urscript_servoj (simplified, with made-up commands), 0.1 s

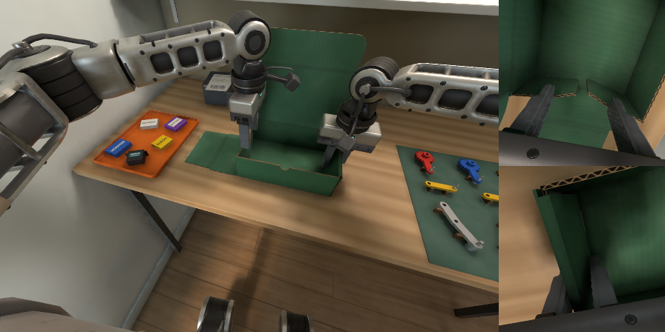R joints 92 34 -100 93 -88 80 -115, 471 -136 30, 1 2 -100, 12 99 2, 18. L joints 87 22 -83 83 86 -95 144, 491 72 81, 1 -1 -100, -99 12 -2, 62. Torso joints 320. Base. Head 9 49. Camera 116 13 391, 65 11 -75, 16 -99 0
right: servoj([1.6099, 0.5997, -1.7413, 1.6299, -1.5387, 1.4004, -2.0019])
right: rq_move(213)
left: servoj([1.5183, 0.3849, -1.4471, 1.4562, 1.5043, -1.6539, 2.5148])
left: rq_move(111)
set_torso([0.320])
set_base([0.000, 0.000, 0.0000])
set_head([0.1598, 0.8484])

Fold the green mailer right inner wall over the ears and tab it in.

right: servoj([1.6116, 0.6042, -1.7477, 1.6248, -1.5414, 1.4142, -2.0111])
right: rq_move(234)
left: servoj([1.4977, 0.3844, -1.4625, 1.4509, 1.4947, -1.6416, 2.5096])
left: rq_move(107)
set_torso([0.319])
set_head([0.1570, 0.8465])
